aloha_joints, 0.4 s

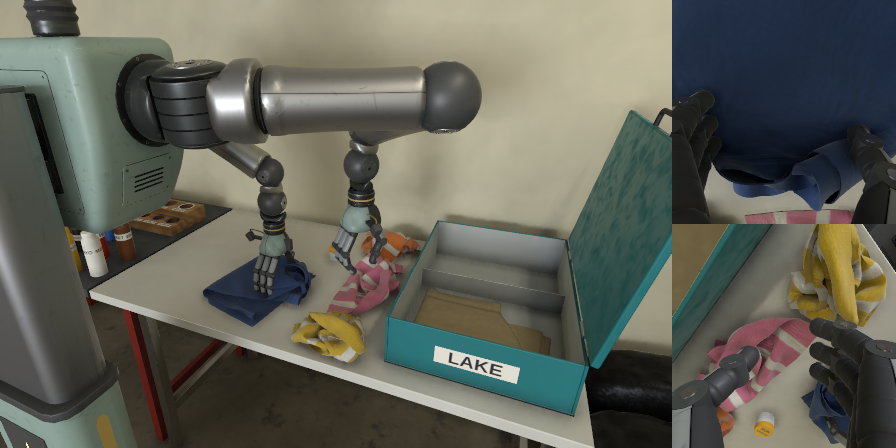R joints 97 70 -115 120 -73 -8 1, 406 -363 174, 0 -1 -100, -74 67 -1, 45, tips 0 -32 145, 23 31 147, 0 31 147, -23 31 147. L joints 81 -11 -124 71 -56 1 -10, 461 -91 33, 1 0 -100, 100 -9 1, 118, tips 0 68 145, 23 -68 147, 0 -68 147, -23 -67 147. Torso joints 834. Base. Camera -393 -661 648, 83 38 -41, 41 -91 -1
[1.413, -0.200, -2.167, 1.233, -0.984, 0.022, -0.176, 0.93, 0.000, 0.068, 0.145, 0.023, -0.068, 0.147, 0.000, -0.068, 0.147, -0.023, -0.067, 0.147, 1.692, 1.219, -2.009, 2.098, -1.272, -0.137, 0.021, 0.36, 0.000, -0.032, 0.145, 0.023, 0.031, 0.147, 0.000, 0.031, 0.147, -0.023, 0.031, 0.147, 0.834, 0.000, 0.000, 0.000]

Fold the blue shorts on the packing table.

[1.378, -0.212, -2.112, 1.184, -1.035, -0.004, -0.216, 1.00, 0.000, 0.076, 0.145, 0.023, -0.074, 0.147, 0.000, -0.074, 0.147, -0.023, -0.075, 0.147, 1.691, 1.219, -2.010, 2.097, -1.270, -0.138, 0.020, 0.36, 0.000, -0.032, 0.145, 0.023, 0.030, 0.147, 0.000, 0.031, 0.147, -0.023, 0.031, 0.147, 0.835, 0.000, 0.000, 0.000]
